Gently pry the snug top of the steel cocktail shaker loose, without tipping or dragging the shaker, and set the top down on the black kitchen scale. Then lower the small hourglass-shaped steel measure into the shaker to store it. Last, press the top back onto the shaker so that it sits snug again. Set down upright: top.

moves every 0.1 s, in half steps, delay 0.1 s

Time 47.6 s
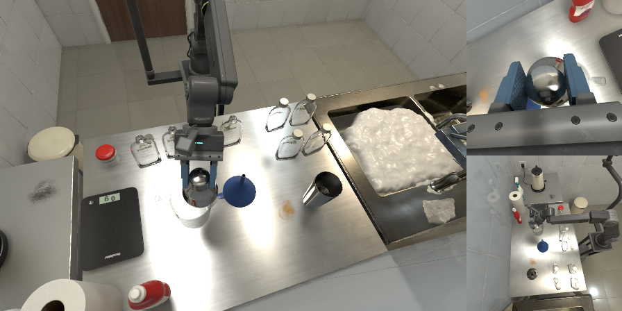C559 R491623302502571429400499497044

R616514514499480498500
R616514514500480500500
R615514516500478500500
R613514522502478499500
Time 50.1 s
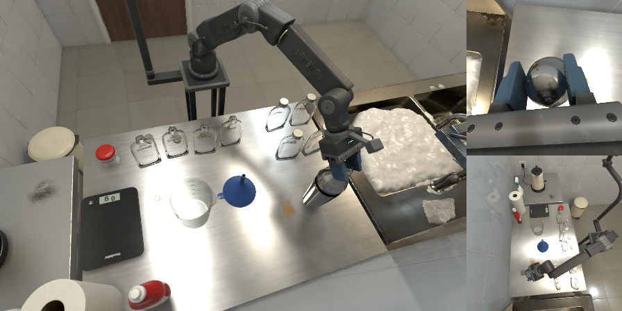C559 R583637319539571441417500444044

R500514500
R500510500
R500512500
hold
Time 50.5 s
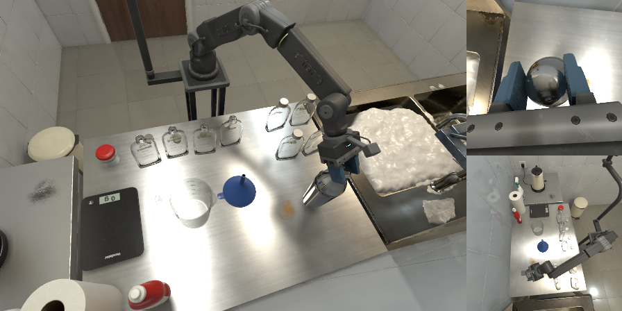C559 R584641319539571441417500444044

hold
hold
R500504500
R500510500
R500512500
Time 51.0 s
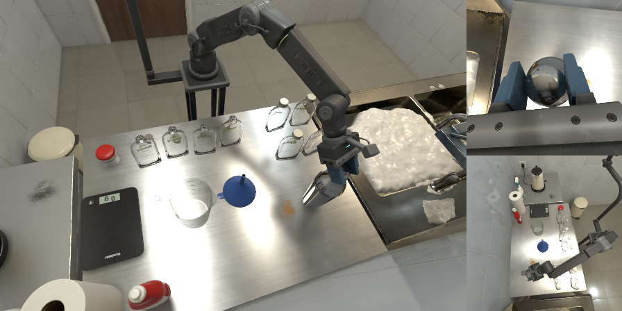C559 R584642319539571441417500444044

R500510500
R500510500
R500512500
hold
hold
R500508500
R500502500
hold
hold
R500502500500500500531
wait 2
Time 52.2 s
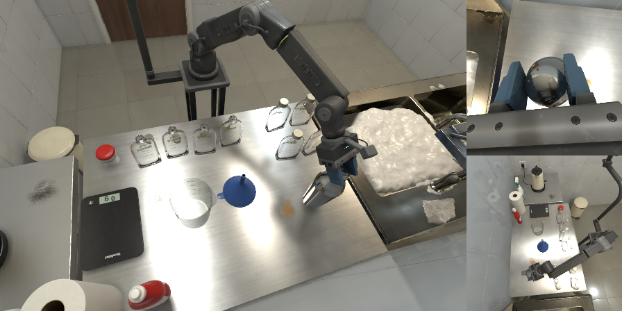C559 R583643319540570441417500444044

hold
hold
hold
hold
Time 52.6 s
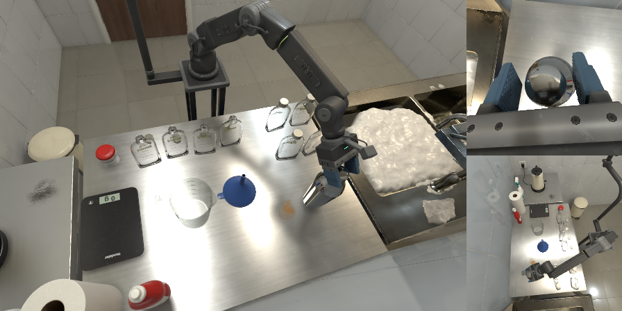C559 R583643319540571441417500444067

hold
R498496501
R493484510
R486468522
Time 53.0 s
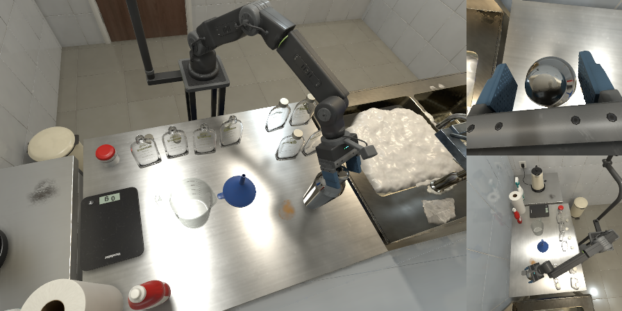C559 R583643319540571441417500444075

R478450534
R471438544
R466432551
R464432551
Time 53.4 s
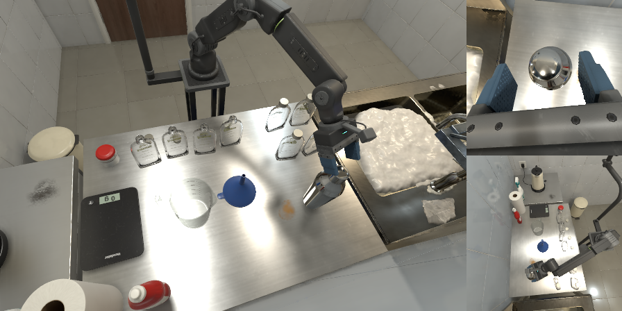C559 R579633325540570441417500444075

R471446542
R482464528
R491484515
hold
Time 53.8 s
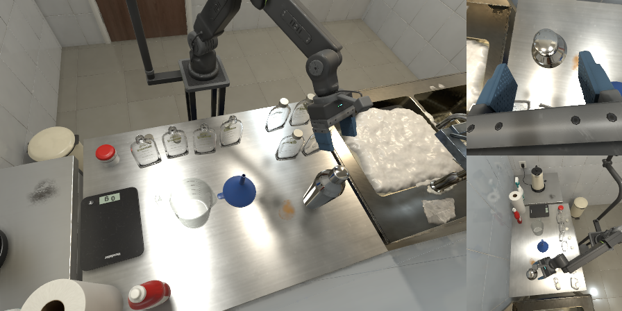C559 R573622334540570441417500444075

hold
hold
hold
hold
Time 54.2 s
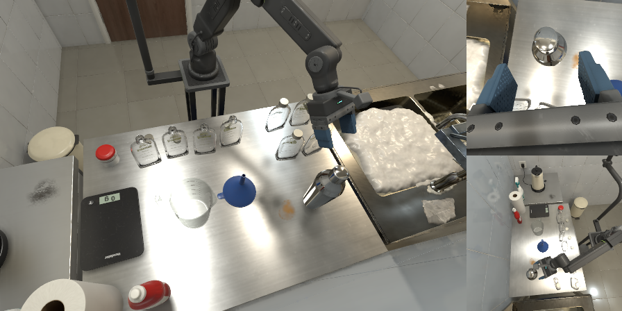C559 R573621335540570441417500444075

hold
hold
hold
hold
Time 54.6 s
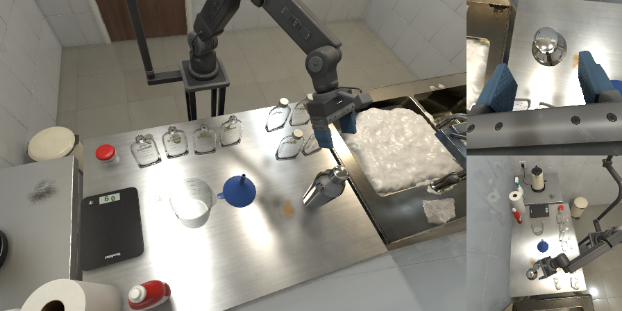C559 R573621335540571441417500444075

done
